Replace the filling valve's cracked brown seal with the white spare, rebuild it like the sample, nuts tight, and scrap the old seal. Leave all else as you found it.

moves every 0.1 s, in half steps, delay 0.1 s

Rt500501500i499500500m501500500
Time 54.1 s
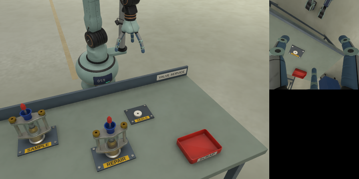C537 R495627509499600501592500539142t500418647i571541647m429541647e437552572

R500498500t500512500i490494500m510494500
hold
R500498500t500510499i491495499m509495499
R500498500t500507499i491495499m509495499
Rt500506500i490495500m510495500
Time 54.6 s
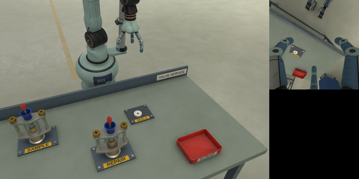C537 R495627509499600501592500539124t500430647i560535647m440535647e437552572

Rt500505500i490494500m510494500
Rt500506500i489494500m511494500
Rt500507500i490494500m510494500
R500498500t500508500i490494500m510494500
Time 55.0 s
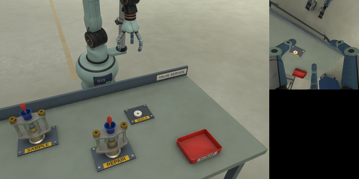C537 R495627509499600501592500539100t500438646i548528647m452528647e437552572

R500490500t500509500i490494500m510494500e500490500
R500478500t500509500i490494500m510494500e499478502
R500466500t500509500i490494500m510494500e501466502
R500456500t500511500i490494500m510494500e501460502
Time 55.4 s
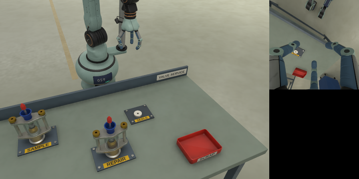C537 R495624509499600501592500539075t500448646i536521647m464521647e437550572

R500448500t500512500i490494500m510494500e499458502
R500450500t500512500i496497500m504497500e499460502
R500458500t500512500i495497500m505497500e502462501
R501458498t500512500e502460501
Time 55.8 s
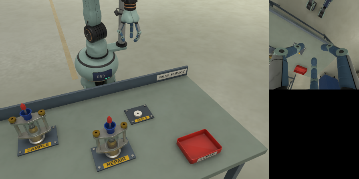C537 R495614509499600501592500539049t500462647i526515647m474515647e437541572

R501460498t500505499i490495497m510495497e500460500
R501458498t500514494i478487489m522487489e500460500
R500460500t500523488i469482480m531482480e500458500
R500458500t500500501i503502502m497502502e499456502
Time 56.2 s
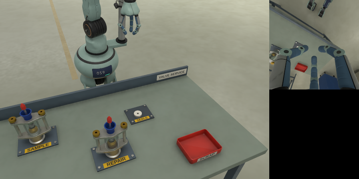C537 R495605509500600501592500539025t500475645i515509643m485509643e437533572

R501458498498500499500t500490506i517510509m483510509e499456502
R501458498e500456500
R502458501e502454501
R502460501e502452499
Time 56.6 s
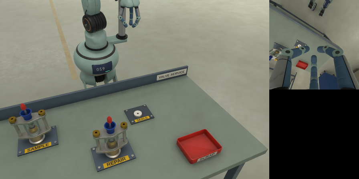C537 R495595509500600500592500539030t500475646i519510646m481510646e437523573

R501462498i501501500m499501500e502452499
R498470499e504454499
R499482502502500501500e504462499
R499494502e502478499
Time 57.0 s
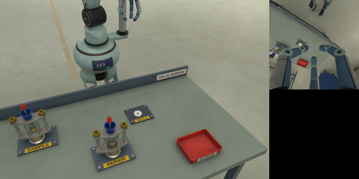C537 R495587509500600500592500539036t500474647i522512647m478512647e437513573

hold
hold
hold
hold
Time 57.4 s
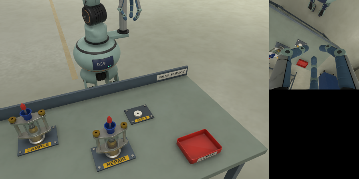C537 R495587509499600501592500539036t500474647i522513647m478513647e438510572

hold
B506498500
B519495500
R499500496 B534492500
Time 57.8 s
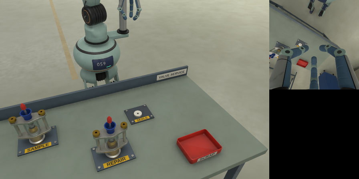C537 R495586509500600500592500539036t500474647i522513647m478513647e438510572

B546489500
B554486500
B554486500
B551487500
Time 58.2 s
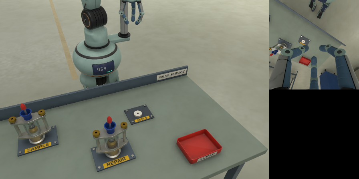C537 R498586490499600501592500539036t500474647i522513647m478513647e441510554

B543489500
B530492500
B514496500
hold
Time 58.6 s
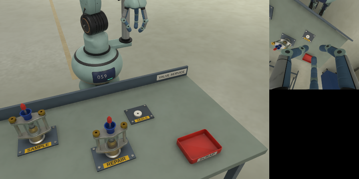C537 R501587469499600501592500539036t500474647i522513647m478513647e444510534

hold
hold
hold
hold
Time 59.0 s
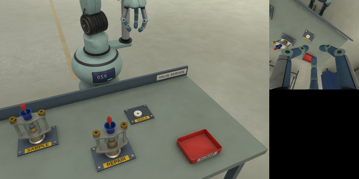C537 R501586471500600500592500539036t500474647i522513647m478513647e444510534

hold
hold
R490500468500516500500t500501500
R481500433500532500500
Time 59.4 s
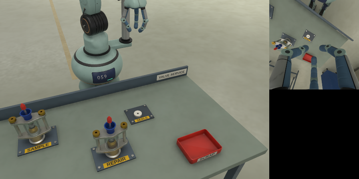C537 R501586470500600501592500539036t500474647i522513647m478513647e444510534

R473500408500542500500
R470500397500548500500
R469500394498550499500
R469500394498550501500
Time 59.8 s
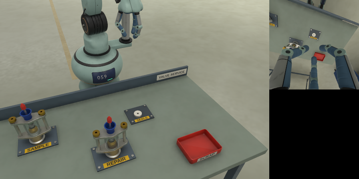C537 R496586452500600502599500511035t500475647i523513647m478513647e450511524

R469500394498550501500
R471504395498548501500
R471514395498550499500
R472526399498550499500
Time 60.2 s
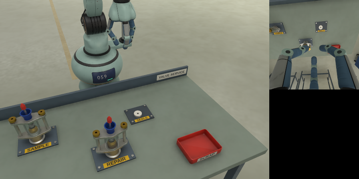C537 R489586429500600501596501473035t500475647i522513647m478513647e456515508

R472540403498550499500
R475556408498550501500t500499500
R478570420498550501500
R480580428498550499500
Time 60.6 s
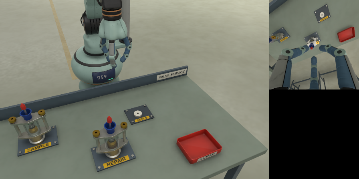C537 R483595408500600501580501440036t500475647i522513647m478513647e458524490

R480586435498550499500
R482588437498550499500
R486576446498542499500
R489560458498532499500
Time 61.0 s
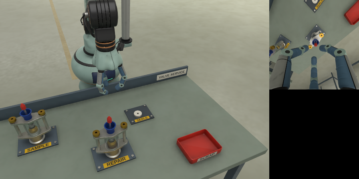C537 R478613393500600501551501414036t500474647i522513647m478513647e459534476

R494532478498518499500
R500510494
hold
hold
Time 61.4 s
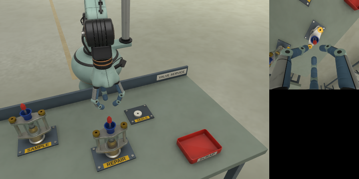C537 R476621387500600500537500407036t500474647i522513647m478513647e459540470

hold
hold
hold
R499518498t500501500
R498540493
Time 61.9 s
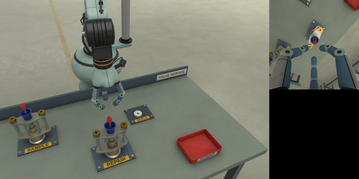C537 R477622387500600500538500407036t500474647i522513647m478513647e459540470

R498552491
R498552491t500505500i496498500m504498500
R499544496t500506498i493496498m507497498
R500536500t500503500i496498500m504498500
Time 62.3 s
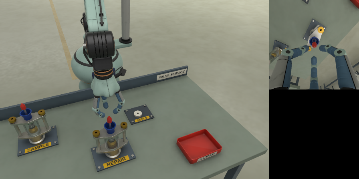C537 R476631386500600500538500407034t500476647i522512647m478512647e459543467

R500530500t500506498i492496497m508496497
R500528500t500499501i501501501m499500501
R500526500
R500520500
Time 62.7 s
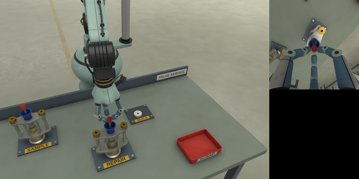C537 R476638386500600500538500407020t500482646i515509645m485509645e460545466

R500510500t500499500
hold
hold
Rt500511500i491495500m509495500
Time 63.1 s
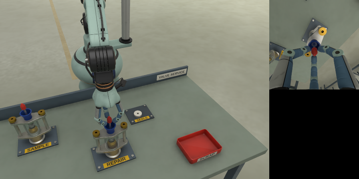C537 R476641386500600500538500407026t500479646i518511647m482510647e460546465

Rt500505498i494496497m506497497
Rt500503500i496498500m504498500
Rt500502500i497498499m502499500
Rt500510497i489493495m510494496
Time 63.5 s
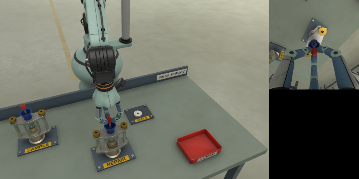C537 R476641386500600500538500407017t500484646i515509647m487507646e460546465

Rt500517492i480488488m519489488
Rt500517491i478487486m519489487
Rt500513493i483490489m514492491
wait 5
R500496500
hold
hold
R500488500
R500476500
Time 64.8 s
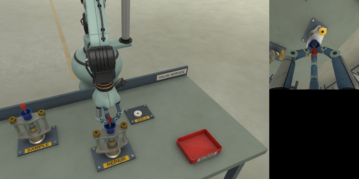C537 R476641386500600500538500407012t500486646i513508646m489506646e460546465

R500464500t500514492i482488488m515491490
R499458502t500516491i480487487m517490489
R499480502t500515493i482488489m515491491
Rt500513493i484489490m514492492
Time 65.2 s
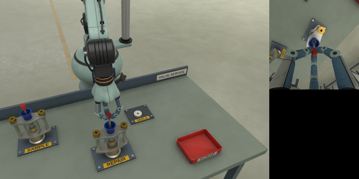C537 R476635386500600500538500407012t500486646i513508646m489506645e460544466

hold
hold
hold
hold
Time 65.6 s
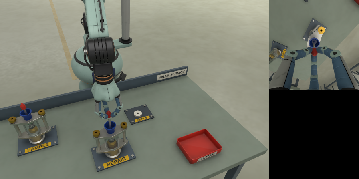C537 R476634386500600500538500407012t500486646i513508646m489506646e460544467

R500502500
hold
hold
hold
R482480499
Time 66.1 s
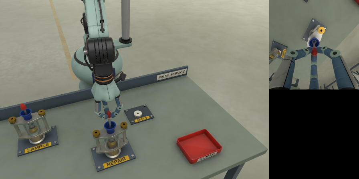C537 R476635386500600500538500407012t500486646i513508646m489506646e460544467

R459464497
R427474493
R405500491
R401530490
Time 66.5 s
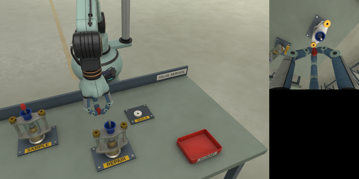C537 R465630385500600500538500407012t500486646i513508646m489506646e456542468

R413554493499500502500i485488490
R435580495
R458596495t500514493i483487489m515492491
R468606495t500516491i481486487m517491489
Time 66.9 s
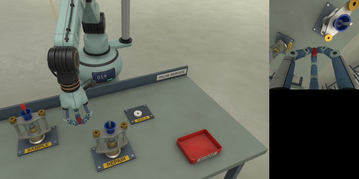C537 R448643383500600500538500407012t500486646i513507646m489506646e448545464

R472606497t500518490i479485485m519489487
R471606498t500519489i478485484m520489486
R472606497
R476604496
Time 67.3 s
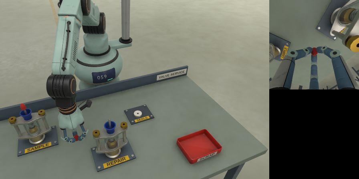C537 R442667383500600500538500407012t500486646i513507646m490506645e445555457

R480604499
R486588498
R494566498
R498534499t500516492i480486487m516490490
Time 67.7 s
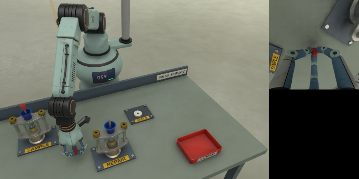C537 R438687382500600500538500407011t500486646i513507646m490506645e442568450

R499512502t500513494i484488490m512492493
hold
Rt500514493
Rm513493492
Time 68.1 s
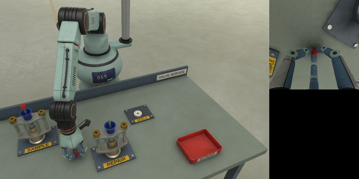C537 R438690383500600500538500407012t500485646i513507646m489506645e442571449

R500504500
R500508500
R500510500
R502512501
R502512501
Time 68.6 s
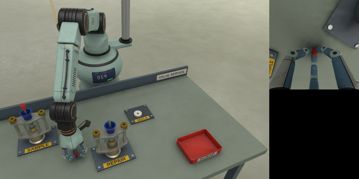C537 R438692383500600500538500407012t500485646i513507646m489506645e442572449

R500500500
Rt500516492i482487488m515491491
hold
hold
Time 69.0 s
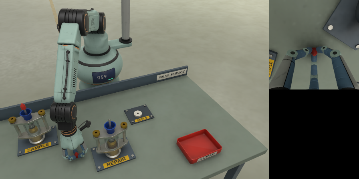C537 R438692383500600500538500407012t500486646i513507646m489506645e442572449

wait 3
Rt500514493i484488490m512493493
Rt500511495i488491493m509494495
Rt500504498i496497498m503498498
R500500500t500499500i501500500m499500500
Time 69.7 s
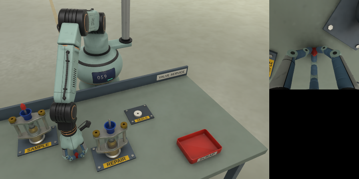C537 R438692383500600500538500407012t500485646i514507646m489506646e442572449

Rt500497500i503501500m498501500
Rt500495500i504502500m496502500
Rt500494500i505503500m493504500
Ri503502500
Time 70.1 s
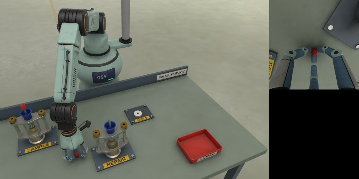C537 R438692383500600500538500407020t500481646i517509647m486508646e442572449

Rt500498500m496503501
hold
hold
R500470500
R499436502t500495500i504503500m496502500
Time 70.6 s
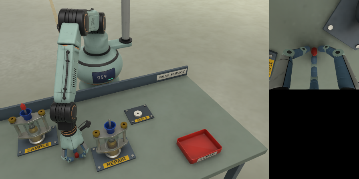C537 R438692383500600500538500407028t500478646i519511647m481511647e442572449

R499410502
R502398501t500495500i505503500m495503500
R504390499t500497500
R508390500t500496500i504502500m496502500
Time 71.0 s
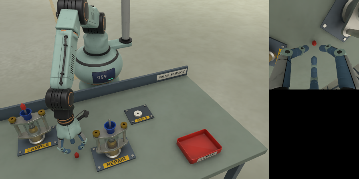C537 R438674383500600499538500407037t500473646i523513647m477513647e442561454

R514392502
R520392503t500495500i504502500m496502500
R526394503t500497500i503502500m497502500
R536402504t500496500i504502500m496503500
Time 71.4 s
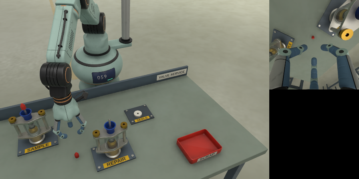C537 R441650383500600499538499407046t500469646i527515647m473515647e444548461

R563422505t500497500i503502500m497502500
R587448507t500496500i504502500m496502500
R601474509502500499500t500497500
R608492509
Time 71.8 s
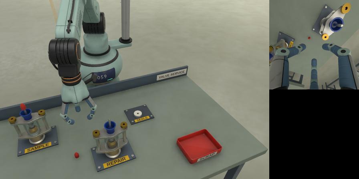C537 R453633384500600500538500407055t500465647i531518647m469518647e450542467

R597518508
R583540508
R546560504
R516568500
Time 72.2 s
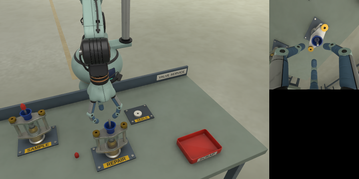C537 R474636386500600501538501407059t500463647i533518647m468519647e459544466

R501560498
R498542499t500505500i495498500m505497500
R500530500
R500522500t500501500i499500500m501499500
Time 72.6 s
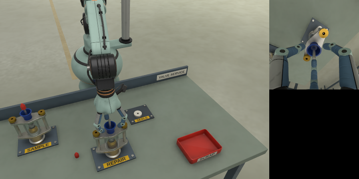C537 R476648386500600501538501407057t500464647i532518647m468518647e461549463

R500520500t500506499i492495498m508496498
R498516499t500501500i498499500m502499500
R500510500t500506499i492495498m508495498
Rt500499501i502501501m498501501
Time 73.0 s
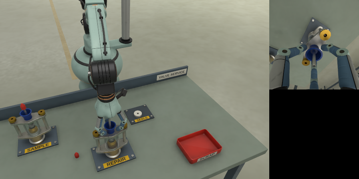C537 R476653386500600501538500407044t500469646i525515646m475515646e461551462

hold
hold
Rt500499500
R500504500m499501500
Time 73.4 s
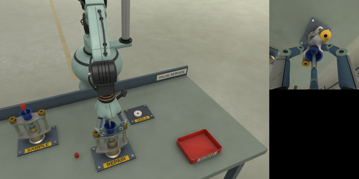C537 R476653386500600501538500407046t500469647i527515647m474515647e461551461

R500510500
R500512500
R500512500
R500500500
